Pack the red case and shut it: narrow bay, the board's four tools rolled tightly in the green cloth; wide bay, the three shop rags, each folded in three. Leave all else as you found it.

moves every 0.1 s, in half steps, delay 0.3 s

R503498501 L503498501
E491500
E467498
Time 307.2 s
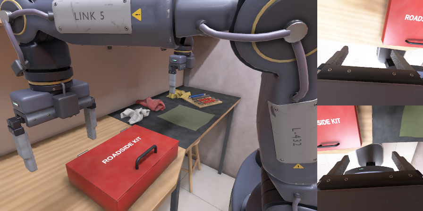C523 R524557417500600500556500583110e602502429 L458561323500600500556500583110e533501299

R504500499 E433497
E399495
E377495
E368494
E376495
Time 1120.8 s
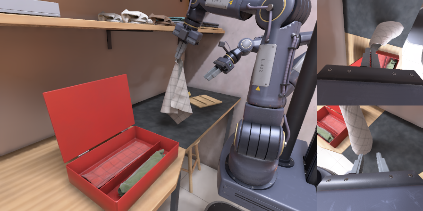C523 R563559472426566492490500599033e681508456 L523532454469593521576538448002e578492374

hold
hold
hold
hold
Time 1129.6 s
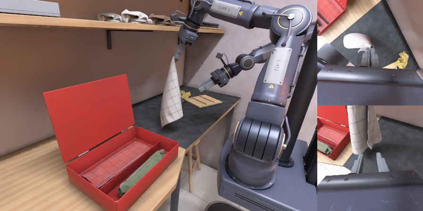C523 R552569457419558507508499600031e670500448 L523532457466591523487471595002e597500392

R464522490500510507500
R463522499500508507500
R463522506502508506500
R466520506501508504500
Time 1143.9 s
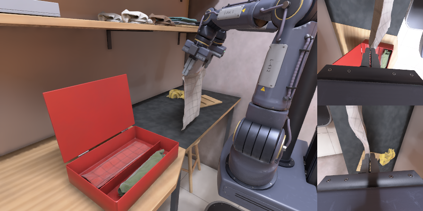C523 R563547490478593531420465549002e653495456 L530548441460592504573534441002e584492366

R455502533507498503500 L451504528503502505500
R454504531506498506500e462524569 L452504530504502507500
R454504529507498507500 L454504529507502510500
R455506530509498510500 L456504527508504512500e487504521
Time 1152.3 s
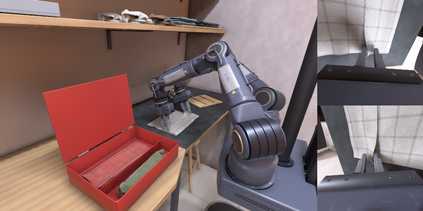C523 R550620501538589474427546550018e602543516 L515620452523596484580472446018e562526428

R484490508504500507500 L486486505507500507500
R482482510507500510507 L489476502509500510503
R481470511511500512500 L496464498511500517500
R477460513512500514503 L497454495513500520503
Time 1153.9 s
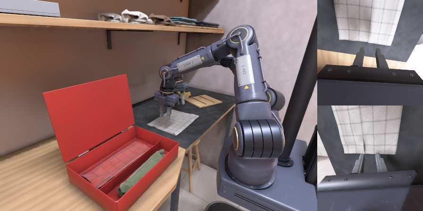C523 R539608508520597486420524555028e604536514 L514605450495600503583506444028e579511415

L503498493501500502500e482482476
L520490479504500507500e513478458
L544482461509500513500e547474434
L554476451511500517500
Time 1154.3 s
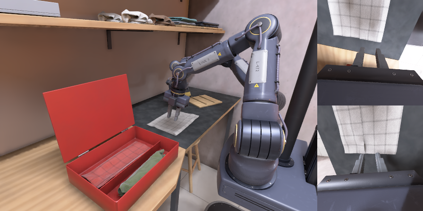C523 R539608508520597486420524555028e604536514 L521602444488599508582515445028e586504405

L548478453510500515500
L529488468507500510500
hold
hold
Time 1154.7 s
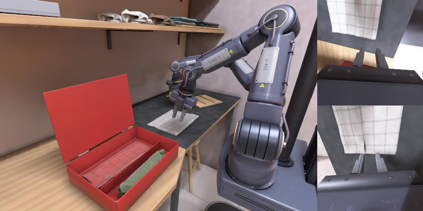C523 R539608508520597486420524555028e604536514 L528599437480597514580525446028e593499392

hold
L502498499
L502496499
L501488502503500501500
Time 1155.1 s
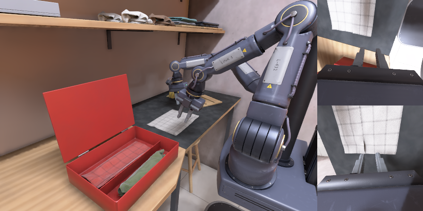C523 R539608508520597486420524555028e604536514 L531598434476596517579530446028e598498385

L501478504506502501500
L501466504507502503500
L500456507509502503500
L501448509515502504500e501488451
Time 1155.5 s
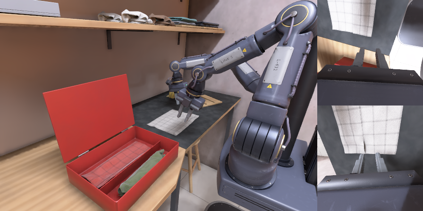C523 R539608508520597486420524555028e604536514 L531597434476596517579530446028e599498385

L501440509517502503500e496486440
R501498497 L503434508517502503500e491488433
L502428506518500502500e487490427
L501428502519500499500e480490424
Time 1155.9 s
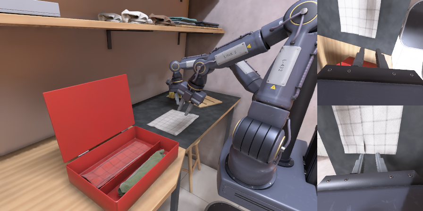C523 R539608508520597486420524555028e604536514 L531588436474593525577536448028e600496377

L501428497521502498500e472492422
L498432494519502497500e464494421
L494440492517500493500e451498424
L492450491518500490500e440502429
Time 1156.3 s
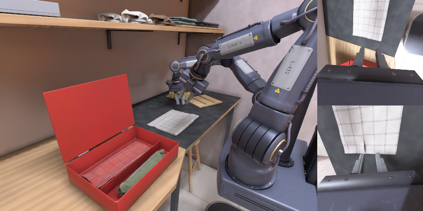C523 R539608508520597486420524555028e604536514 L532574438473589537577543452028e597494362

L488460493514500488500e430504436
L486474493510502486500e421506447
L483488497506502484500e413508460
L483502500503500483500e406508472
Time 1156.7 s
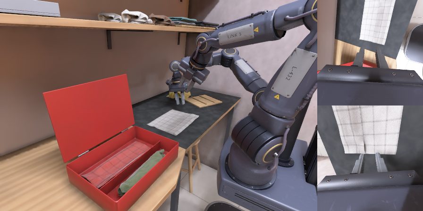C523 R539608508520597486420524555028e604536514 L530561436477584549578546458028e588493345

L482516505497500485500e407510488
L483530511493502486500
L486542514488502486500e412512520
L490550517485502488500e420510535
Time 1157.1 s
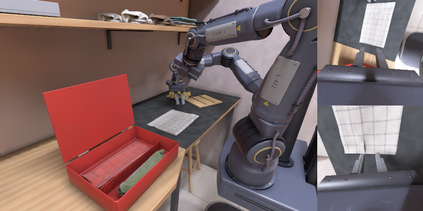C523 R539608508520597486420524555028e604536514 L527558436487584553583538459028e570495336

L496556522483502492500e429510548
L496560522479502495500e436510555
L499564520477502498500e446510563
L501564519477502501500e457508568
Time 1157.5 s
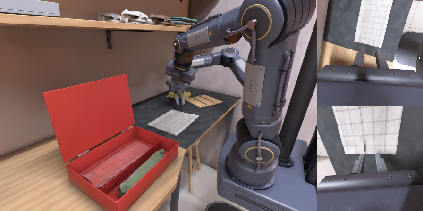C523 R539608508520597486420524555028e604536514 L523567439497588547585527455028e552497340

L502562518478502503500e468508570
L503556515478502507500e478508568
L501552512480502509500e486508565
L501542509482502510500e494506559
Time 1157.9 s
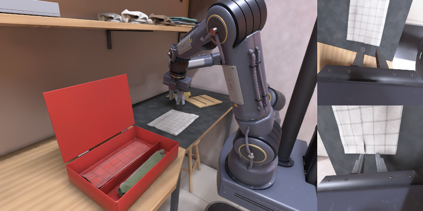C523 R539608508520597486420524555028e604536514 L523580444499595532585517451028e540499353

L502536506484504508500e498504554
L502530506487504509500e500504546
L501526504488502508500e501504540
L499518503492500506500e503504529
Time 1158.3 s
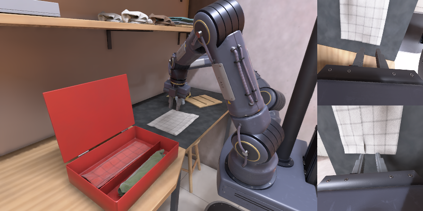C523 R539608508520597486420524555028e604536514 L523591447495598517584514447028e537501366

L500510500495500503500
L501504497498500504500
hold
hold
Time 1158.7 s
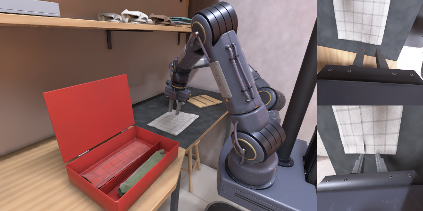C523 R539608508520597486420524555028e604536514 L523597448490599509582513444028e538501374

hold
R492502506502500503500 L478512517497500495500
R482506512503500505500 L454526536493500490500
R475510517503500505500 L441536545491500487500
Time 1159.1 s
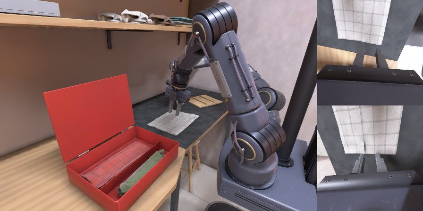C523 R539608508520597486420524555028e604536514 L522598448488599508582514444028e538501375

R476510514503500505500 L438536544493500486500
R477508513504500507500 L441532542494500487500
R476508514504500507500 L441532542492500488500
R477510516504500507500 L443534544492500488500
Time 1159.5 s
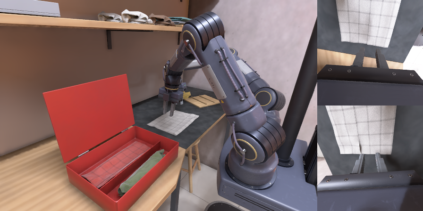C523 R536609510517598488419521555028e603537514 L515602454494600503582507444028e531508384

R478512515503500505500 L446534541492500488500
R482520512505500504500 L456536532494500492500
R484528508 L468538521497500495500
R487534506502500503500 L480538513498500497500
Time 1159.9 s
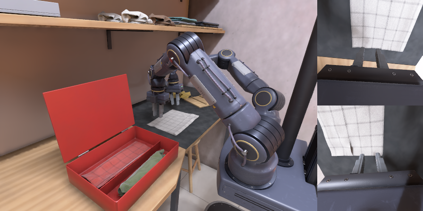C523 R531612514513599490419516556028e600539513 L502609464504600497583495444028e522520396

R489534505 L485538510498500497500
R495526503 L492528506
R497516499501500502500 L496516501
R502508499 L499508498
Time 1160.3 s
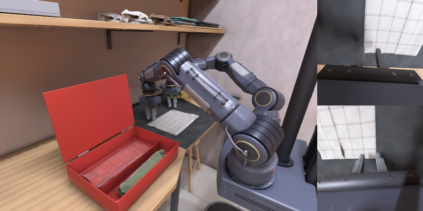C523 R527617516511599492418513556028e597543514 L495617469509599494582489444028e518532404

R503508498500500500497 L501508497500500500497
R502506496 L503506498
R504502495500500500493e501508504 L505502497500500500493
R506498494 L507498496
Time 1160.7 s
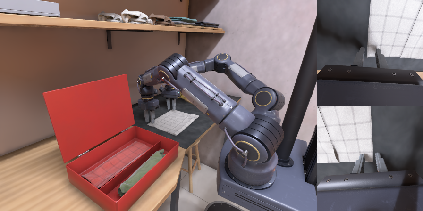C523 R526622517510599493418512556028e596545514 L493622470510599493582488444028e517536406

R507498496500500500496 L506498494500500500496
R505498497 L504500495
R505500497500500500496 L504500495502500499496
R505500497 L505498497
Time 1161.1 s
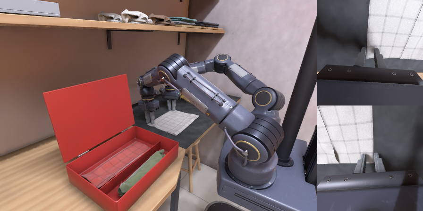C523 R527623516510599493418513556021e597545515 L494623470510599493582487444021e517536406

R505498497501500502497 L507498496500500500496
R506498494 L507500496
R506498494500500500497 L506500494500500500497
R504498495 L504500495
